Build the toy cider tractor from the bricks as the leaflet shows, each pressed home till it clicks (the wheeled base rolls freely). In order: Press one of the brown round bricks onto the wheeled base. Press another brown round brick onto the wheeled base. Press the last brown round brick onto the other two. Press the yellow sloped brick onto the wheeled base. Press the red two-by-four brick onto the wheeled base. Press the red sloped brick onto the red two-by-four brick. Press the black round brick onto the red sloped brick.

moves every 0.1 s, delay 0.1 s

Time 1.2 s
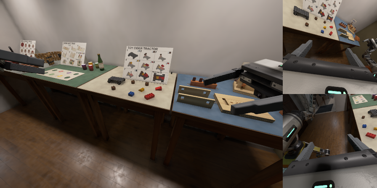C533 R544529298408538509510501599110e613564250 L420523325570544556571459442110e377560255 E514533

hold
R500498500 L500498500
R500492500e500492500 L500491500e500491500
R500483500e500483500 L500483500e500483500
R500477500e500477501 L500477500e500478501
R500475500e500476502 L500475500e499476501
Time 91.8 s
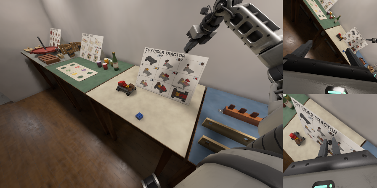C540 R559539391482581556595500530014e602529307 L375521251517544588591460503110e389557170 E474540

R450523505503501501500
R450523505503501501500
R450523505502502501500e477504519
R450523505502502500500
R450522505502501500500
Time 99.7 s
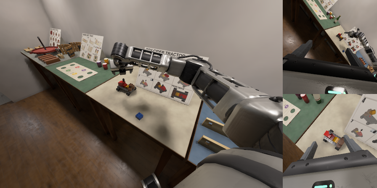C540 R469569383484574566597500523088e547540330 L375521251517544588591459503110e389557170 E474540

hold
hold
hold
hold
hold
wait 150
done
